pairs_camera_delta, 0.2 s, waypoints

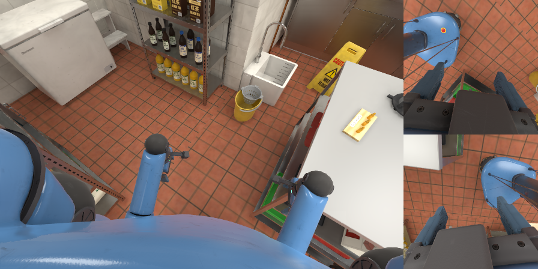R 342 259 718, 0 51 86, -28 82 -49, 94. L -148 149 784, 0 52 86, 13 -85 51, 94. Base. Camera 1755, 0 -51 -86

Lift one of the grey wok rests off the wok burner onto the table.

R: position x=+1 y=+0 z=+1 | L: position x=+1 y=+0 z=+0 rotation rx=+0.1 ry=+0.0 rz=+0.0 | base forward=+40 left=+36 turn_left=-5.5
